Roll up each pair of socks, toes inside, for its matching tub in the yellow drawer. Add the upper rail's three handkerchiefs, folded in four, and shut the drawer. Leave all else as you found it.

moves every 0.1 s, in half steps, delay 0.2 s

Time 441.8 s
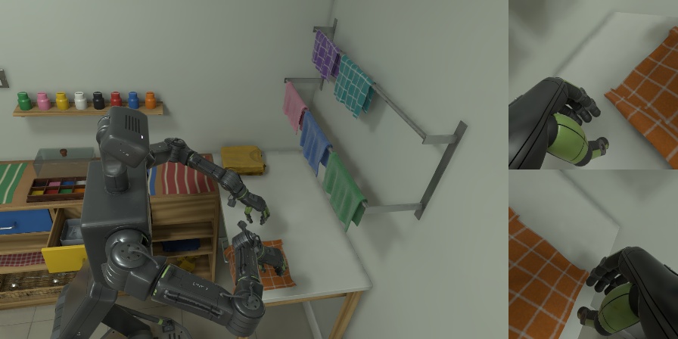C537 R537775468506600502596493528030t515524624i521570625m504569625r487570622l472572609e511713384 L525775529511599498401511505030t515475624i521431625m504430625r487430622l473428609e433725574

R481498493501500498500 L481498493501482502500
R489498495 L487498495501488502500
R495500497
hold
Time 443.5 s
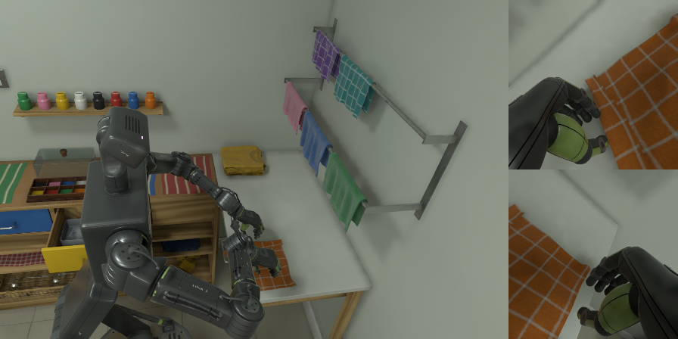C537 R533775466508600502596492528030t515524624i521570625m504569625r487570622l472572609e510714382 L521786516503600501402503481024t515472624i521433625m504431625r487432622l472430609e439736565

L499526487i500499500
L500518492i500499500
L499508498
hold
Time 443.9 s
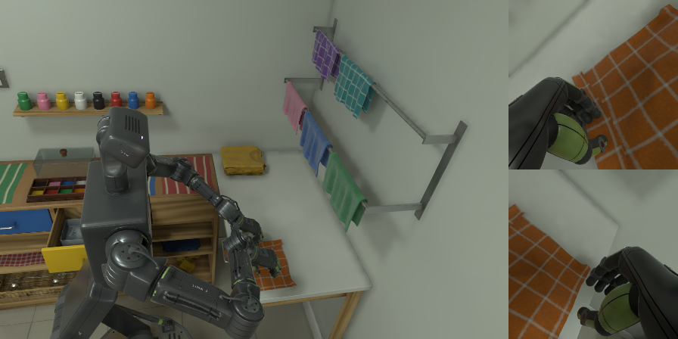C537 R533775466508600503596492528030t515524624i521570625m504569625r487570622l472572609e510714382 L522793513503600501402503481024t515472624i521433625m504433625r487433622l472431609e440740562

hold
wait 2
L499500498
hold
L498502499
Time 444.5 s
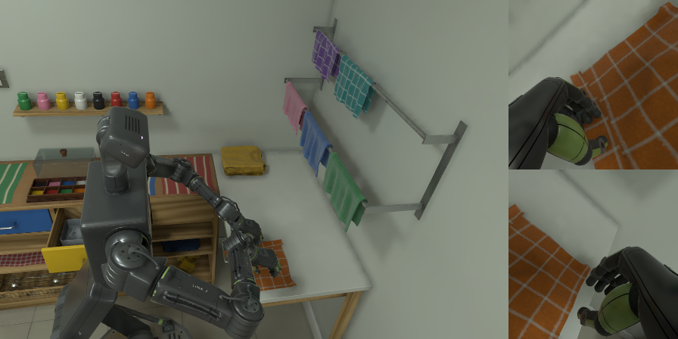C537 R533775466508600503596492528030t515524624i521570625m504569625r487570622l472572609e510714382 L522794513503600501402503481025t515473624i521433625m504434625r487433622l472431609e440741561

hold
L498500499
L498500499
L499502498
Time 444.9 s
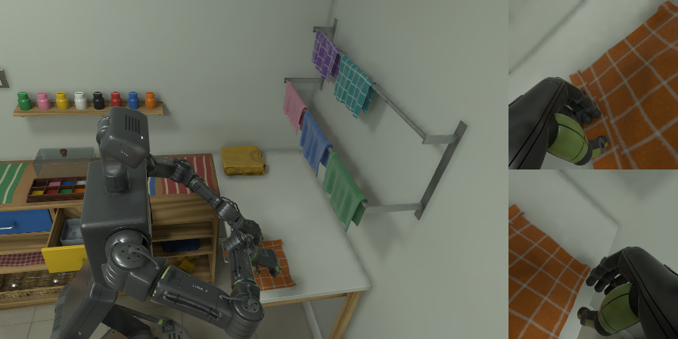C537 R533775466508600503596492528030t515524624i521570625m504569625r487570622l472572609e510714382 L522794513503600500402503481025t515473624i521433625m504434625r487433622l472431609e440741561

hold
L498500499
L498500499
L498502499
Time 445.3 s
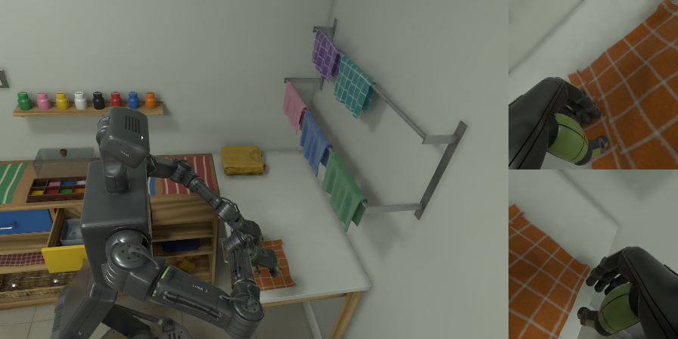C537 R533775466508600503596492528030t515524624i521570625m504569625r487570622l472572609e510714382 L522795513503600501402503481025t515473624i521433625m504434625r487433622l472431609e440741561

hold
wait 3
Lt500496500i500505500m500505500r500505500l500505500
L500500500
Lt500496500i500505500m500505500r500505500l500505500
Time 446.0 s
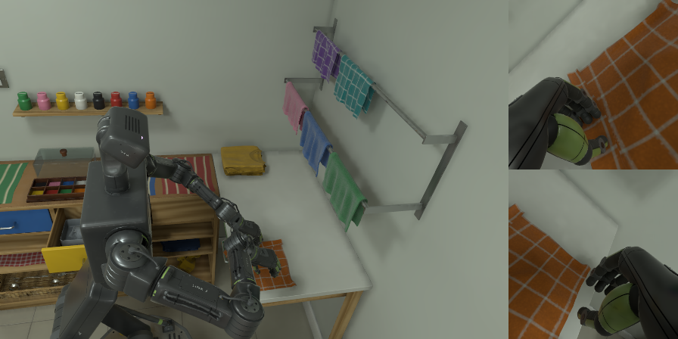C537 R533775466508600503596492528030t515524624i521570625m504569625r487570622l472572609e510714382 L522795513503600501402503481025t515473624i521433625m504434625r487433622l472431609e440741561

L498500499t500496500i500505500m500505500r500505500l500506500
L498502499i500505500m500505500r500505500l500506500
Lt500496500i500506500m500505500r500506500l500506500
Lt500496500i500506500m500505500r500506500l500506500
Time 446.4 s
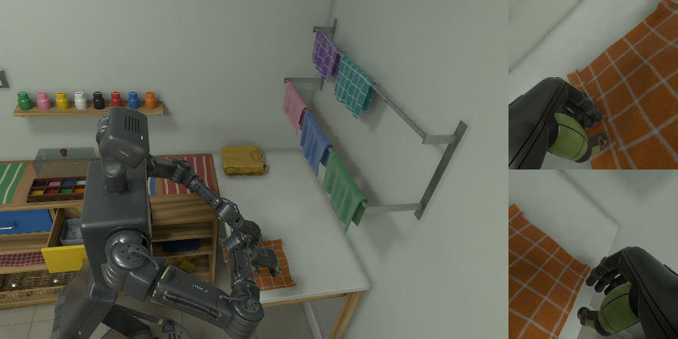C537 R533775466508600503596492528030t515524624i521570625m504569625r487570622l472572609e510714382 L522796513503600500402503481015t515469624i521439626m504440625r487439622l472437609e440741561

L498500499t500496500i500506500m500505500r500506500l500506500
Lt500495500i500506500m500505500r500506500l500506500
Lt500494500i500506499m500505500r500506500l500506500
Lt500494500i500506499m500505500
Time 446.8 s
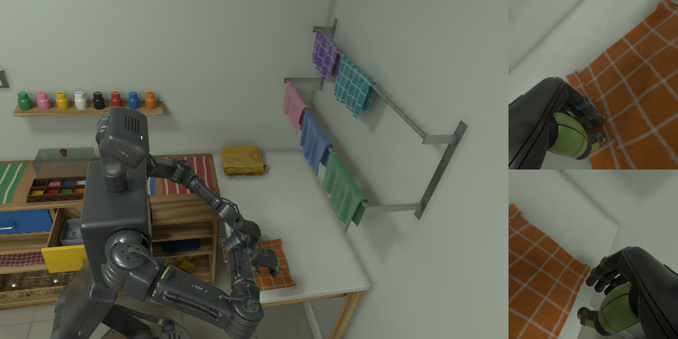C537 R533775466508600503596492528030t515524624i521570625m504569625r487570622l472572609e510714382 L522796513503600500402503481005t515466625i521446626m504446626r487447622l472445610e440741561

Lt500494500m500505500
Lt500493499
Lt500492499
Lt500492499
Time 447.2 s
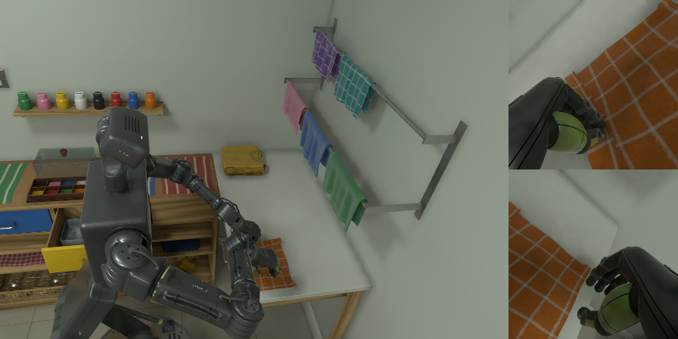C537 R533775466508600503596492528030t515524624i521570625m504569625r487570622l472572609e510714382 L522795513503600500402503481000t515462625i521451625m504452626r487453622l472451610e440741561

L498500499t501493498i499502500m500502499
Lt502489496i499505498m500503498
Lt502486494i499508497m500504497
hold
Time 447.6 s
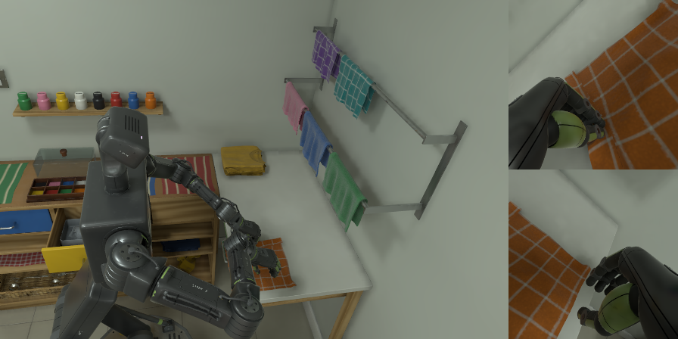C537 R533775466508600503596492528030t515524624i521570625m504569625r487570622l472572609e510714382 L522795513503600500402503481000t514459626i522449626m504453626r487453622l472451610e440741561

hold
Lm501503499
L500496500t502484494i499507497
L499490502i499508497m501503498
L498482501
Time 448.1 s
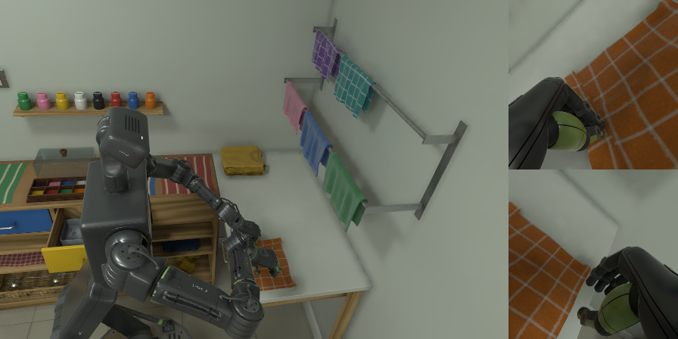C537 R533775466508600503596492528030t515524624i521570625m504569625r487570622l472572609e510714382 L522796513503600501402503481000t514458625i522451625m504454625r487453622l472451610e440741561

L497476503t502484494
L497474505496500499500m500504498
L496474507492500498500
L496476509488500497500t501499500i499499500m500496500r500496500l500496500
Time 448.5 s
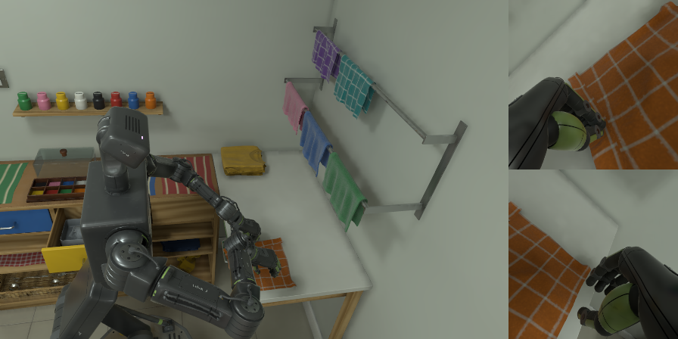C537 R533775466508600503596492528030t515524624i521570625m504569625r487570622l472572609e510714382 L522793513503600501402503481000t514458624i522451625m504454625r487453622l472451610e440740562

L495478511486500496500
L495482511486500496500i499499500
L496486507488500497500t501495498i499500499m500499500
L497490503t501495499
